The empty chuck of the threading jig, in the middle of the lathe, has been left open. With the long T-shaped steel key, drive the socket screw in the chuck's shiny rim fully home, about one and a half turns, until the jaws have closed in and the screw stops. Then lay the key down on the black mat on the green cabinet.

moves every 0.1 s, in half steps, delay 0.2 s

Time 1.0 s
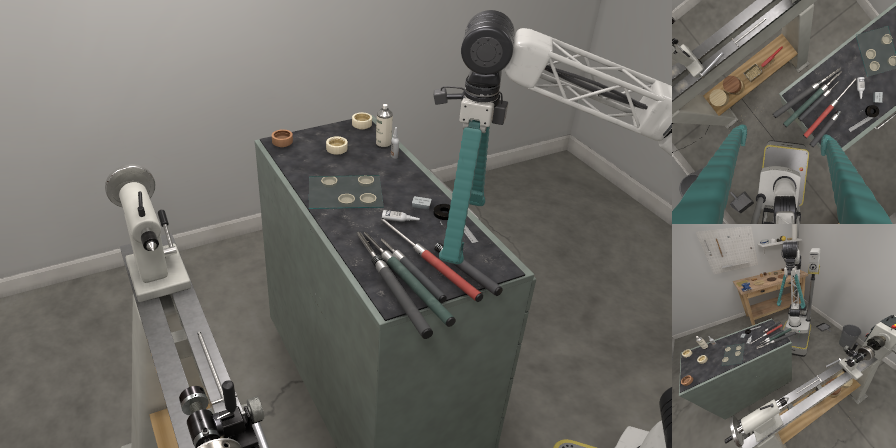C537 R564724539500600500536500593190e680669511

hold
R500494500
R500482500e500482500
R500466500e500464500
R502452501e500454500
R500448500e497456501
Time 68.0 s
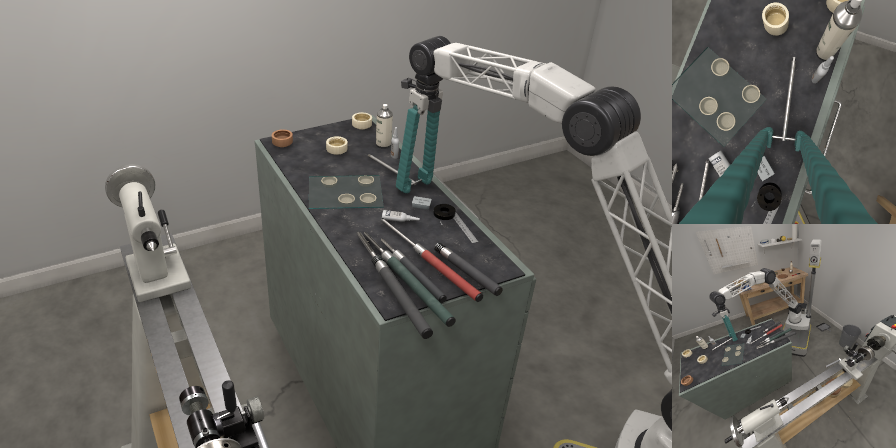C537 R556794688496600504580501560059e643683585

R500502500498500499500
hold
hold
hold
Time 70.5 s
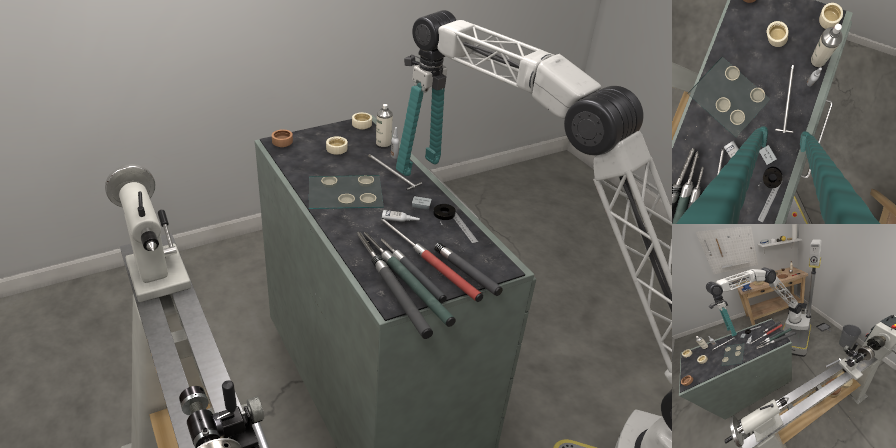C537 R558770684496600504580500560095e645681582

R520442473498500499506
R515454480
R511468485
R506484492
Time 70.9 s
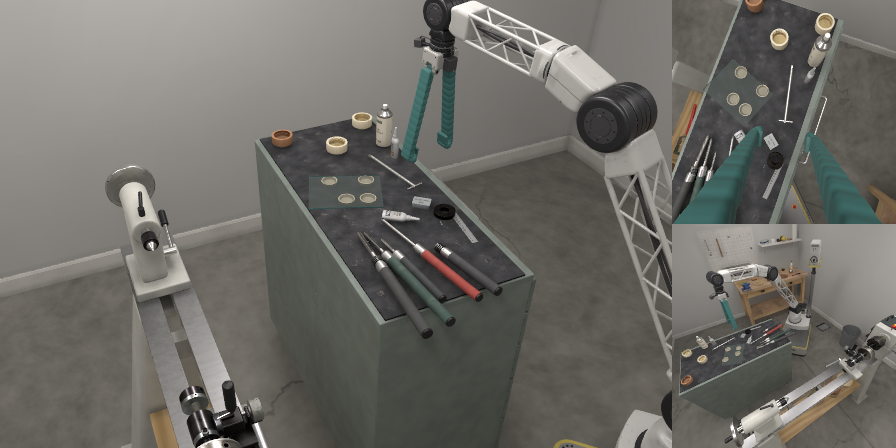C537 R563756679496600504580501560110e648677578

hold
hold
hold
hold
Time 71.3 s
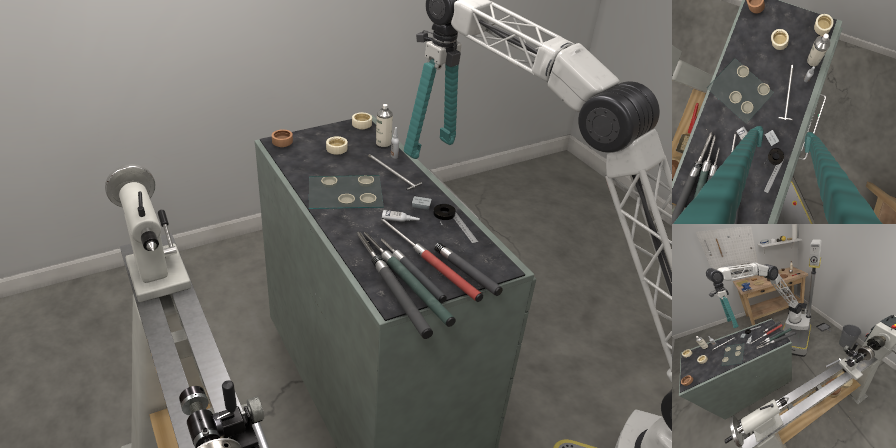C537 R563754678496600504580501560110e649677578

hold
hold
R502500501
hold
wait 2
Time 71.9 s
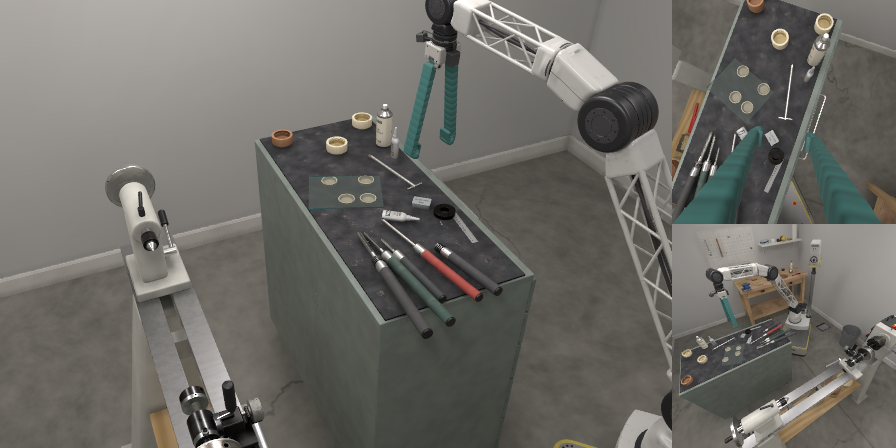C537 R563754678496600504580501560110e649677578

hold
hold
hold
hold
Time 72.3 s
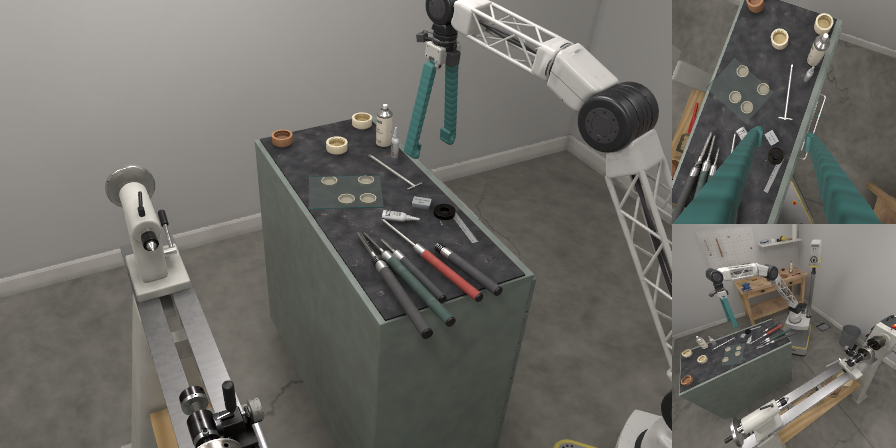C537 R563754678496600504580501560110e649677578

hold
hold
hold
hold
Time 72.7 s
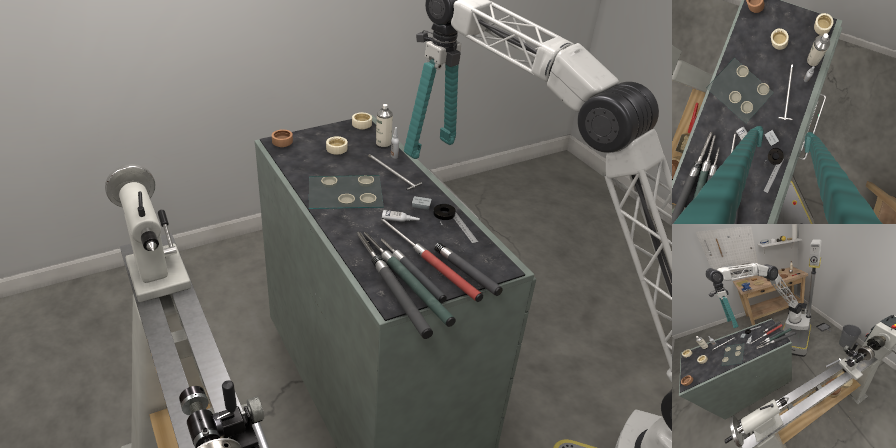C537 R563754678496600504580501560110e648677578

hold
hold
hold
hold
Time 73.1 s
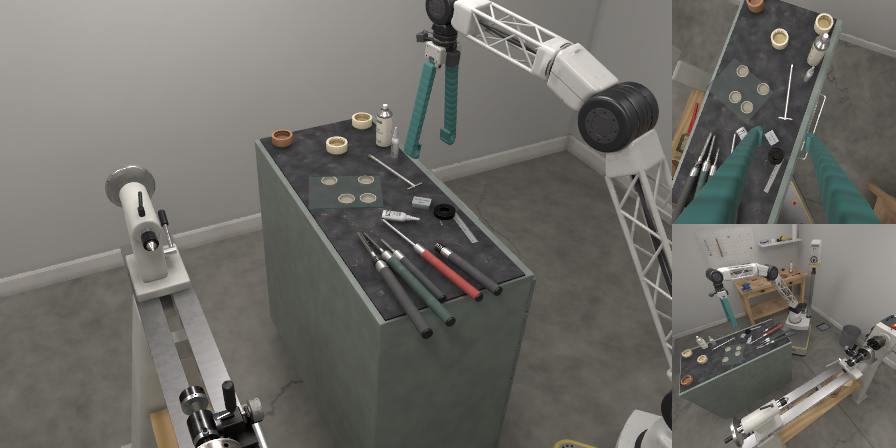C537 R563754678496600504580501560110e649677578

hold
hold
hold
hold
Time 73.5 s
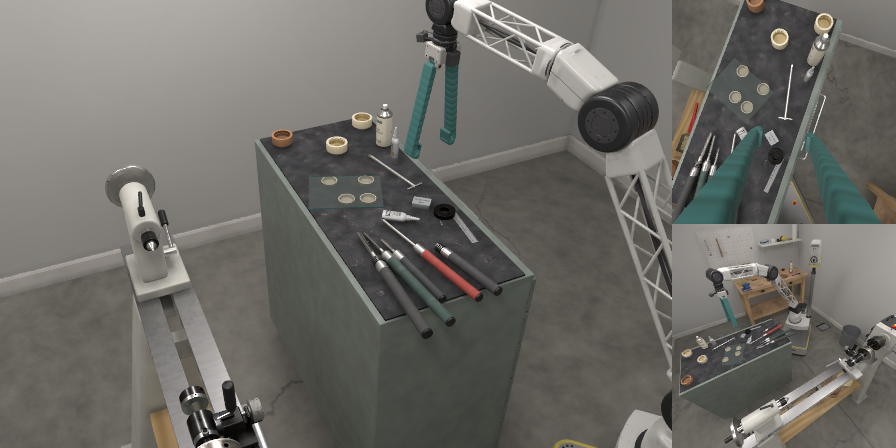C537 R563754678496600504580501560110e648677578

done
